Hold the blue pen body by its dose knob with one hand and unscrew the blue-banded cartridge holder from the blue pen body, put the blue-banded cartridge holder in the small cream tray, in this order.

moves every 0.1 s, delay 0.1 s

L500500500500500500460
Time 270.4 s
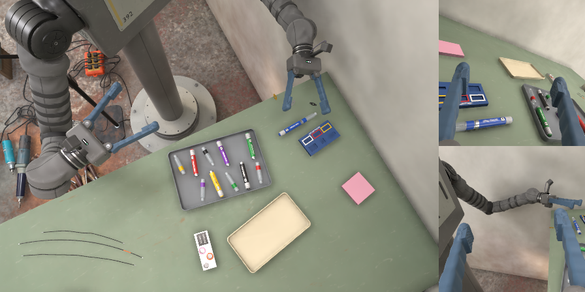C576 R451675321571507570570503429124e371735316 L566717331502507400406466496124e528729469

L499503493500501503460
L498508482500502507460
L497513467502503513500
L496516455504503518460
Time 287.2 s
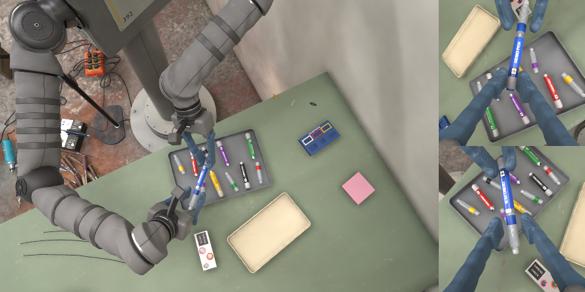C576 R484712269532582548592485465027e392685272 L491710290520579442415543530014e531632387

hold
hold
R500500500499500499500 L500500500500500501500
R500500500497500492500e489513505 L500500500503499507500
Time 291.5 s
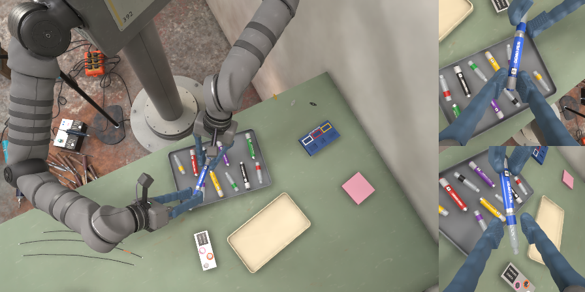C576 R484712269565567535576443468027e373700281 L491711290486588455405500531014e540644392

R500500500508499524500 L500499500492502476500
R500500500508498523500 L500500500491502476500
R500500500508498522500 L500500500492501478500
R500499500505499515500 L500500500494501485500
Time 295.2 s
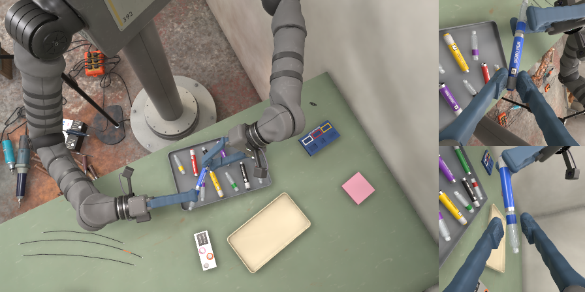C576 R484712269597515519518403487027e365730312 L491710290430567474429432518014e539667390

R500500500506499515500e495480475 L500500500494501484500
R500499500508498521500e495470464 L500499500492502478500
R500500500509498523500e498465460 L500500500492502477500
R500501500509498524500e501462460 L500500500492502477500
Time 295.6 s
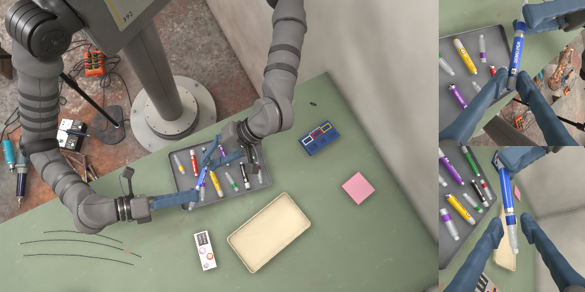C576 R484712269593530522534408481027e364725305 L491711290443576470418447523014e541662392

R500501500508499524500 L500500500492502477500
R500500500508499524500 L500499500491501476500
R499500500508498524500 L500499500491501477500
R499500499509498524500 L500500500491502477500
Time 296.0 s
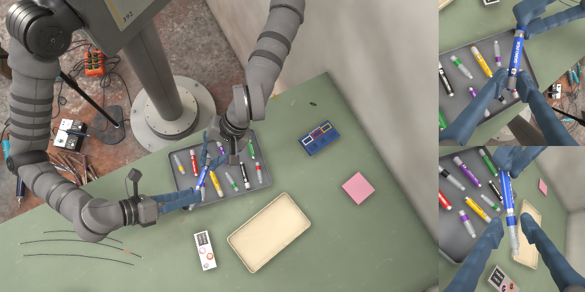C576 R484712269580553528559424473027e365712292 L491711290465586463408475528014e542653393

R499500499508498523500 L500500501492502477500
R499500500508499523500 L500500500492502476500
R499500500508499523500 L499499500492502476500
R499500500508499524500 L500499500491502477500
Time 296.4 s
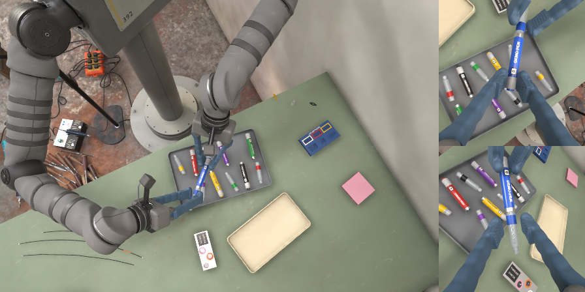C576 R484713269563569536578446468027e372699281 L491711290489588454405504532014e540643392

R500500499508498524500 L500499500491502477500
R500499500508498524500 L500500500491501477500
R500499500508498522500 L499500500492501478500
R499499500506499515500 L500500500495501484500
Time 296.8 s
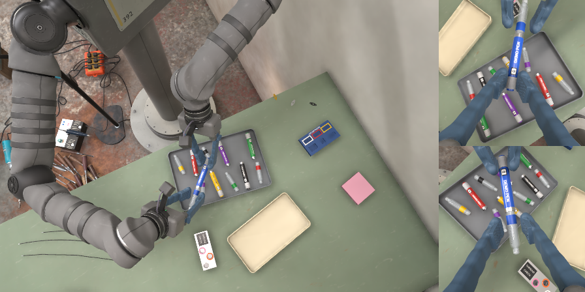C576 R484713269538581545591477465027e388687273 L491711290514582444412536531014e532631388

R500499500503500508500
hold
R500500501500500501473
hold
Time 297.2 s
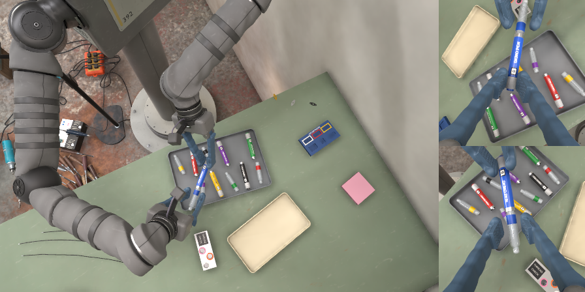C576 R484712269532582548592485465027e391684272 L492711290520579442415543531014e530629387

hold
R500500500
hold
hold
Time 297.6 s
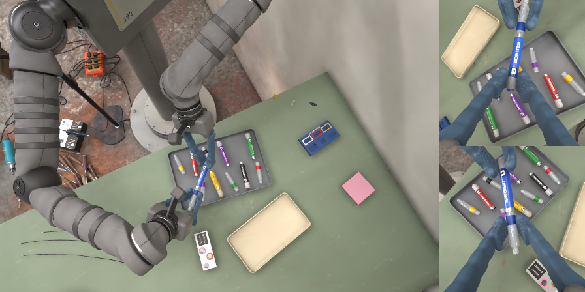C576 R484712269532582548592485465013e391684272 L491711290520579442415543531014e530629387

R500500500499500498500e499505502 L500500500500500501500
R500501500497500492500 L500500500502499507500
R500501500494501485500 L500500501505499515500
R500500499493501481500 L500500500507498520500
